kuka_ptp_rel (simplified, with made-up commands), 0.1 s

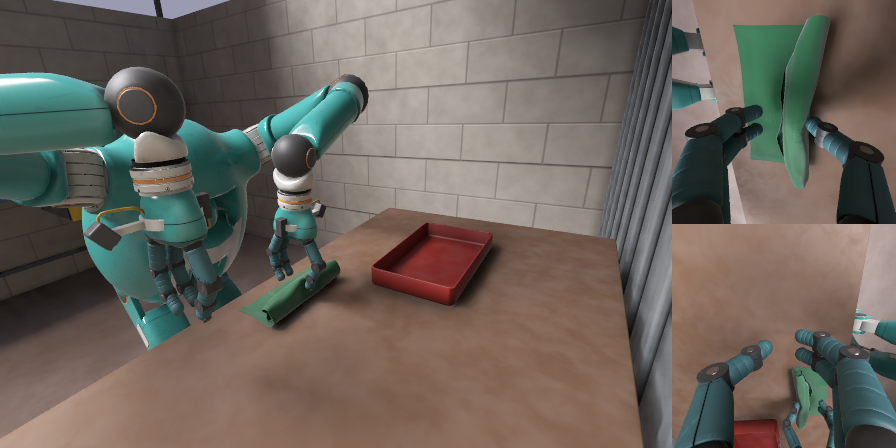R joints 132 82 -88 105 -71 90 51, 504 -256 130, 0 0 -100, -100 0 0, 24, tips 0 -22 146, 12 20 147, -12 20 147. L joints 140 39 -101 96 -62 72 77, 451 -22 43, -10 0 -99, 99 -1 -10, 48, tips 0 33 145, 12 -31 147, -12 -32 147. Torso joints 343. Base. Camera 879 -434 358, -58 74 -34, 80 60 -5

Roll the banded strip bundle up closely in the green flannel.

R: GRIP(25.3)
L: PTP_REL {A1 -0.23, A2 0.09, A3 0.47, A4 0.14, A5 1.08, A6 0.62, A7 -0.11}
L: GRIP(46.4)
